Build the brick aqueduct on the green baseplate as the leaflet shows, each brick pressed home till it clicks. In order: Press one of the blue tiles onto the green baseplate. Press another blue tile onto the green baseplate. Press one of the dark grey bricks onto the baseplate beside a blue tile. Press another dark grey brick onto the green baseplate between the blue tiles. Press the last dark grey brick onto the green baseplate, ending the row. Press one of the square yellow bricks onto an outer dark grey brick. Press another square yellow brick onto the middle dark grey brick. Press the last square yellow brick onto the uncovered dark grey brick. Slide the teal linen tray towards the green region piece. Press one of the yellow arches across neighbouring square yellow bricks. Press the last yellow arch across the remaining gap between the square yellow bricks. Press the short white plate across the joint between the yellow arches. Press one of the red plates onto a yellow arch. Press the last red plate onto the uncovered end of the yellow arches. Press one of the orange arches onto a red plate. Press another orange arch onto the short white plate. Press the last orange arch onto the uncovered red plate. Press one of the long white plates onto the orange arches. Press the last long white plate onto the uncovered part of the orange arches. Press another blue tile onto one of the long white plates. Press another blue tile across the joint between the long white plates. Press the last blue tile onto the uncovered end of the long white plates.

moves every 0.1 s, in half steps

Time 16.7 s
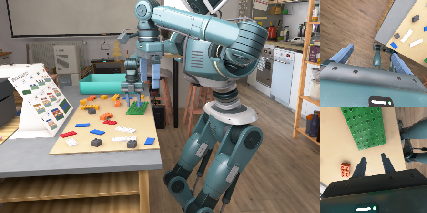C517 R462609603500600501599500489044e475545676 L489551473500600500466500594110e553516439

R511492392497502500500
R514494395
R517496395499502498500
R518496394
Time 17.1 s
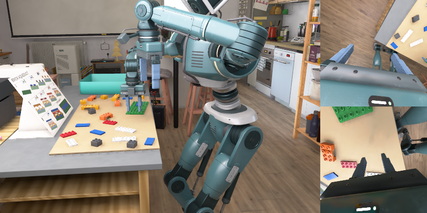C517 R464608583500600500599500488044e464550661 L489551473500600500466500594110e553516439

R521496394500502500500e451516391
R524498395
R525500396
R527500395499502498500
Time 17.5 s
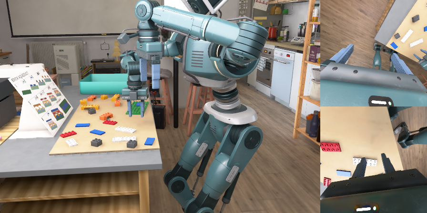C517 R469608561500600501599500487044e455553637 L489551473500600500466500594110e553516439

R529502396
R533504398
R536506401498502501500
R541510404
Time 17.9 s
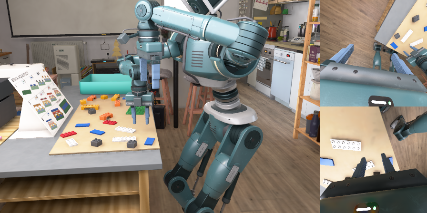C517 R475609540499600500599501486044e454556614 L489551473500600500466500594110e553516439

R543512410499502498500
R541514424
R535514444
R528514464e512496459
